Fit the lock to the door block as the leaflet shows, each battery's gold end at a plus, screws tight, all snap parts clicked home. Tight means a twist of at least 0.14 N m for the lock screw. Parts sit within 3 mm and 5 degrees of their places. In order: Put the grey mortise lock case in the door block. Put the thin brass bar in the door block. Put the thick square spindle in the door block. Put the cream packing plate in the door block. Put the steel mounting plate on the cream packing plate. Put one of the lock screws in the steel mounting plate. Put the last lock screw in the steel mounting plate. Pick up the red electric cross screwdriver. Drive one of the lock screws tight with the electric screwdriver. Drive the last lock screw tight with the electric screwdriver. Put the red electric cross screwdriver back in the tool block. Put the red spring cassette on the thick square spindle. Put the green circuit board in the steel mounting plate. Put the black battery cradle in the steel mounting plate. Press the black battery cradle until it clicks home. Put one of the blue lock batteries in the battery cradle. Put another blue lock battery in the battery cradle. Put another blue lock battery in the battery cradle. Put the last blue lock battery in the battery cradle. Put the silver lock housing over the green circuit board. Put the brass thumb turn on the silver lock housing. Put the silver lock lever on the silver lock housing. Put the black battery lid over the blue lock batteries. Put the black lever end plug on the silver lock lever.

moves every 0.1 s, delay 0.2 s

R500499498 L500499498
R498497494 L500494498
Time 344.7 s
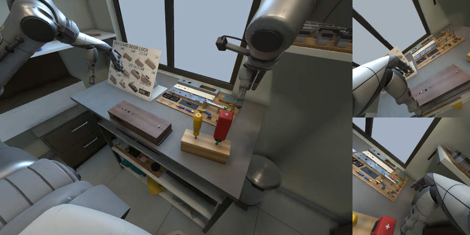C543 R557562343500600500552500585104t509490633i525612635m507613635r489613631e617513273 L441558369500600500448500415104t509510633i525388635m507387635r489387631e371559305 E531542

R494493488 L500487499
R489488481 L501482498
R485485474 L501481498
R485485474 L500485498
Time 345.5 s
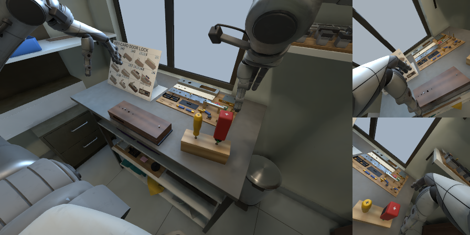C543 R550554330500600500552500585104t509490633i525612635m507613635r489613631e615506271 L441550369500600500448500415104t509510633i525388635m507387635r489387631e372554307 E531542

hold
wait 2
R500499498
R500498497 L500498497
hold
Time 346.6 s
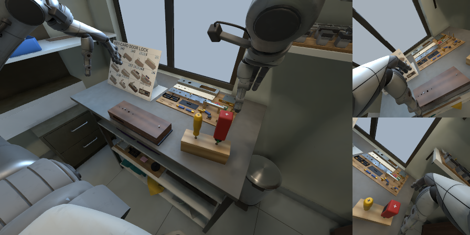C543 R550554329500600500552500585104t509490633i525612635m507613635r489613631e615506271 L441550369500600500448500415104t509510633i525388635m507387635r489387631e372554307 E531542

R500478498e499481501 L500478498e500479500
R501473498e499478500 L500473498e501475501
R501475498e499479500 L501475499e501477501
R501479499e499481501 L501478499e501479501
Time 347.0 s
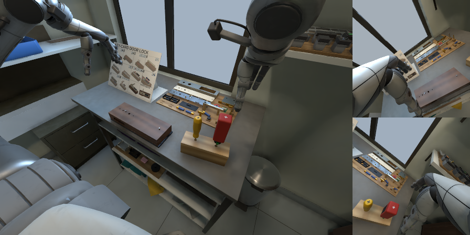C543 R549553329500600500552500585104t509490633i525612635m507613635r489613631e615504270 L441549368500600500448500415104t509510633i525388635m507387635r489387631e372552307 E531542

R500481499e499482502 L500480499e500481500
R500484499e500483502 L500483498e499483499
R500491498e500489503 L500490498e499489498
hold
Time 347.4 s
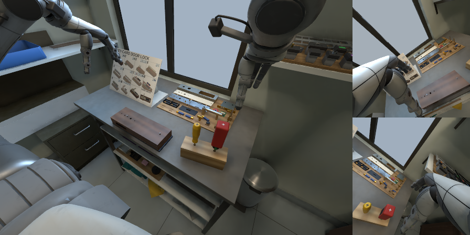C543 R549552329500600500552500585104t509490633i525612635m507613635r489613631e615504270 L441548369500600500448500415104t509510633i525388635m507387635r489387631e372552307 E531542

hold
hold
hold
hold
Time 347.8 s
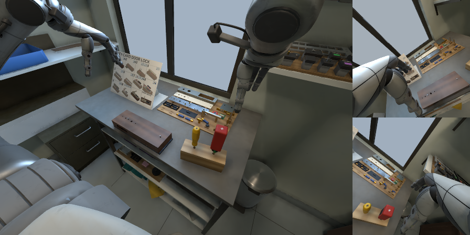C543 R549554329500600500552500585104t509490633i525612635m507613635r489613631e615506271 L441550369500600500448500415104t509510633i525388635m507387635r489387631e372554307 E531542

B501502501
B502507502
B503514503
B504521504
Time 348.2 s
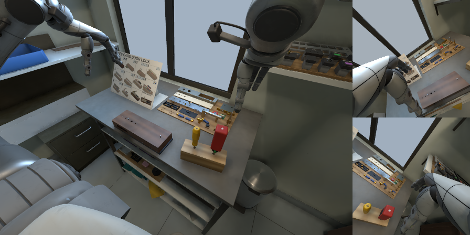C543 R549554330500600500552500585104t509490633i525612635m507613635r489613631e615506271 L441550369500600500448500415104t509510633i525388635m507387635r489387631e371554307 E531542

B506527505
L499500499 B507533507
B508538509
B510543510
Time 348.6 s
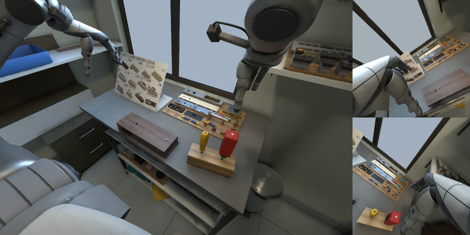C543 R549554330500600500552500585104t509490633i525612635m507613635r489613631e615506271 L441550369500600500448500415104t509510633i525388635m507387635r489387631e371554307 E531542

B511548510
R500499499 B512553511
B512557512
B513560513
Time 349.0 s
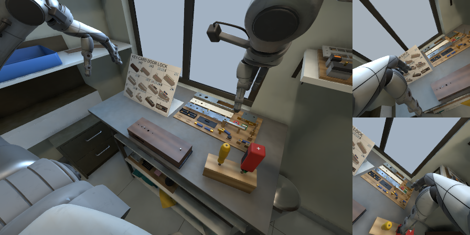C543 R549554330500600500552500585104t509490633i525612635m507613635r489613631e614506271 L441550369500600500448500415104t509510633i525388635m507387635r489387631e371554307 E531542

B513562514
B514564514
B514566514
B514567515
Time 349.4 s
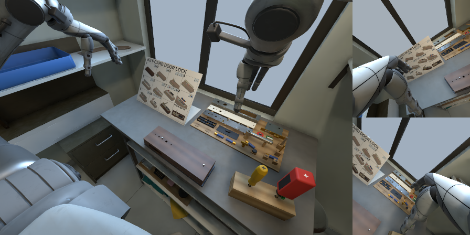C543 R549554329500600500552500585104t509490633i525612635m507613635r489613631e615506271 L441550369500600500448500415104t509510633i525388635m507387635r489387631e372554307 E531542

B514567515
B515567515
B514566514
B514564514
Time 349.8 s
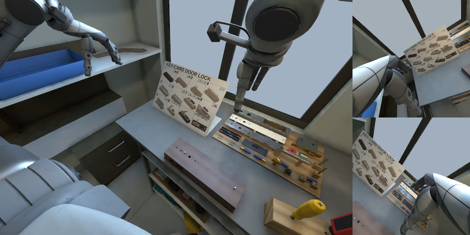C543 R549554329500600500552500585104t509490633i525612635m507613635r489613631e615506271 L441550368500600500448500415104t509510633i525388635m507387635r489387631e372554306 E531542

B513561513
B513559513
B512555512
B511551511
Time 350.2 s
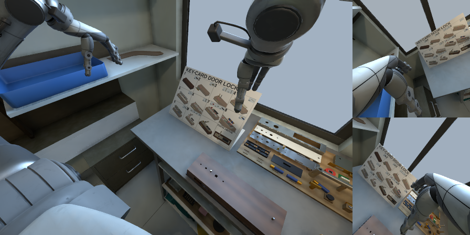C543 R550554329500600500552500585104t509490633i525612635m507613635r489613631e615506270 L441550368500600500448500415104t509510633i525388635m507387635r489387631e372554306 E531542

B510546510
B509541509
B508536508
B507531507
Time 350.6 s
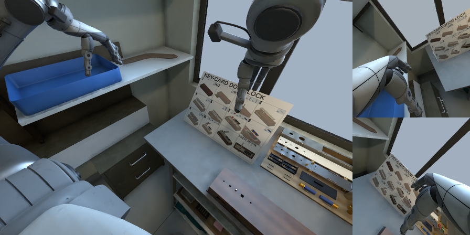C543 R550554329500600500552500585104t509490633i525612635m507613635r489613631e616506270 L442550368500600500448500415104t509510633i525388635m507387635r489387631e372554306 E531542

B506524505
B504518504
B502512502
hold
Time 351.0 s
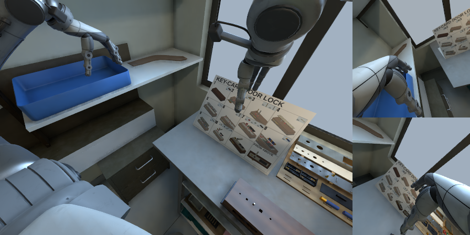C543 R550554329500600500552500585104t509490633i525612635m507613635r489613631e616506270 L442550368500600499448500415104t509510633i525388635m507387635r489387631e372554306 E531542

hold
hold
hold
hold
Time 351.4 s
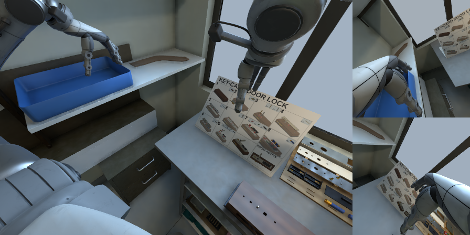C543 R550554329500600500552500585104t509490633i525612635m507613635r489613631e615506271 L442550368500600500448500415104t509510633i525388635m507387635r489387631e372554307 E531542

hold
hold
hold
hold
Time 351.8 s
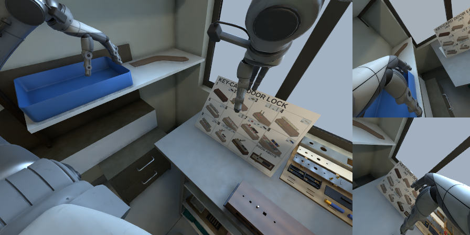C543 R549554329500600500552500585104t509490633i525612635m507613635r489613631e615506270 L441550368500600500448500415104t509510633i525388635m507387635r489387631e372554306 E531542

hold
hold
E494500
E476501
E446503
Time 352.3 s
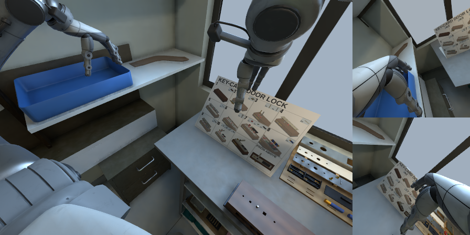C543 R549554330500600500552500586104t509490633i525612635m507613635r489613631e615506271 L441550368500600500448500414104t509510633i525388635m507387635r489387631e371554306 E531542

E412504
E382506
E361507
E350507
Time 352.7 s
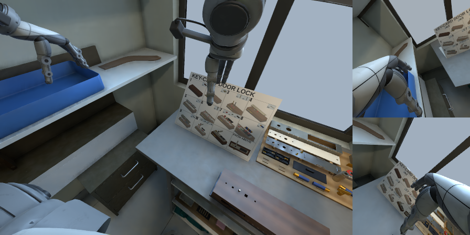C544 R516554338500600500524500597104t509490633i525612635m507613635r489613631e597506302 L401550343500600500476500403104t509510633i525388635m507387635r489387631e354554263 E514543

E350507
E362506
E385505
E417504
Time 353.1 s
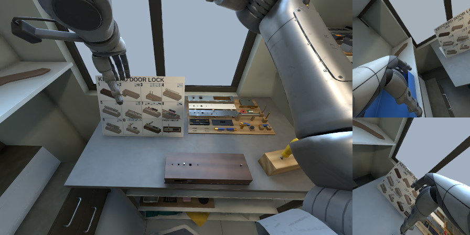C545 R449553324500600500462500593104t509490633i525612635m507613635r489613631e535505342 L353549260500600500538500407104t509510633i525388635m507387635r489387631e362553167 E478545

hold
hold
hold
hold
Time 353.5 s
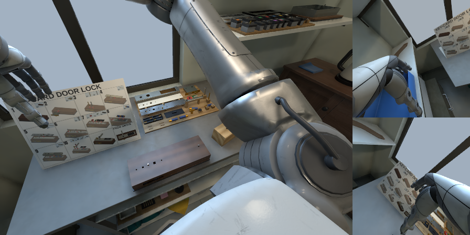C546 R424553305500600500438500578104t509490633i525612635m507613635r489613631e502505346 L350549217500600500562500422104t509510633i525388635m507387635r489387631e384553130 E462546

hold
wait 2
Re500496498
Re505483493
Re510471488
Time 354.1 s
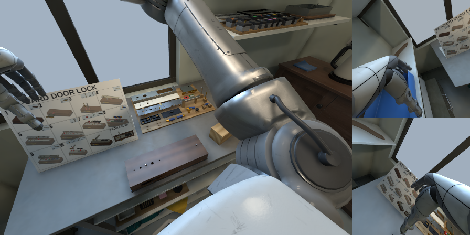C546 R423553304500600500437500578104t509490633i525612635m507613635r489613631e501504346 L350549216500600500563500422104t509510633i525388635m507387635r489387631e385553129 E461546

Re512467484
Re511467482
Re510470482
hold
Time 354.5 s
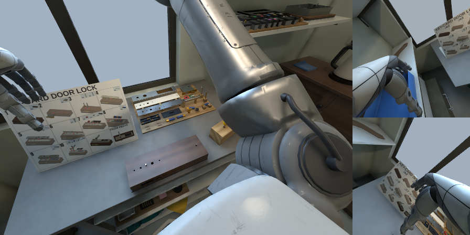C546 R423553304500600500437500578104t509490633i525612635m507613635r489613631e506491340 L350549216500600500563500422104t509510633i525388635m507387635r489387631e385553129 E461546

Re501494495
hold
hold
hold
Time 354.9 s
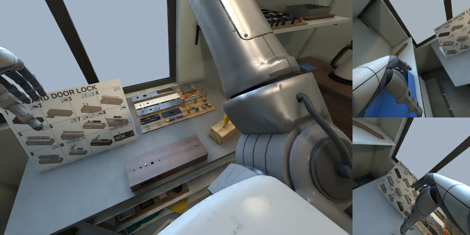C546 R423553304500600500437500578104t509490633i525612635m507613635r489613631e508486337 L350549216500600500563500422104t509510633i525388635m507387635r489387631e385553129 E461546

hold
Rr500498500
Rr499474500
Ri501500500r499442481
Rr500437454
Rr501462446
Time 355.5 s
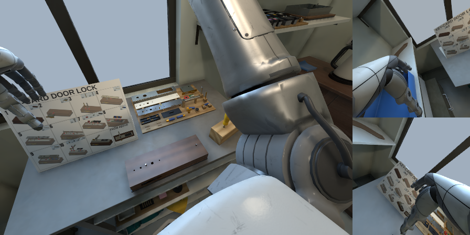C546 R423553304500600500437500578104t509490633i525612635m507613635r488596632e508486337 L350549216500600500563500422104t509510633i525388635m507387635r489387631e385553129 E461546

Rr502488464
hold
Rr501500494
R503500501t501504501i500498501m500498500
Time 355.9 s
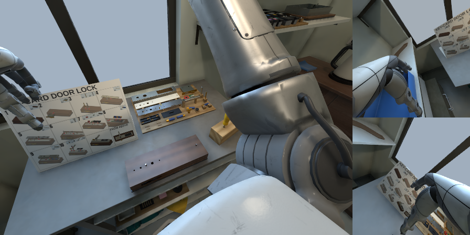C546 R423553304500600500437500578104t509490633i526612635m507613635r489543576e508486337 L350549216500600500563500422104t509510633i525388635m507387635r489387631e385553129 E461546

R506502506500502500500i500499500m500499500
R510505512500504500500t500511503i500495502m500495501r500500497
R516509520500507500500t500501500i500501500m500498500r500500499
R521513528500510500500t500501500
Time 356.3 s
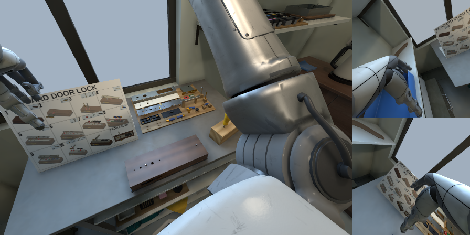C546 R425554306500600500439500579100t509494634i526608636m507611635r490543572e509486338 L350549216500600500563500422104t509510633i525388635m507387635r489387631e385553129 E461546

R526516536500513500500t499509501i500498501m500495500r500500499
R530518541500515500500t500497499i500501500m500499500r500500501
R531519543500515500500t499498499m500499500e524508514
R531520542501515500500t499493498i500501499m500502499
